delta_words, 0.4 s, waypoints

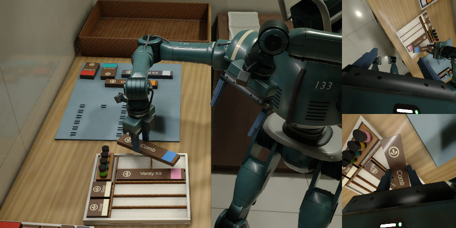R -97 872 955, 1 100 1, 50 -1 87, 42. L 144 607 758, -32 95 -6, -66 -17 73, 110. Base. Camera 956, 0 62 78, 100 0 0

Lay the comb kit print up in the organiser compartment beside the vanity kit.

R right 5 down 1 near 100 ccw 23 close 1 L right 0 tipaway 0 B500500500
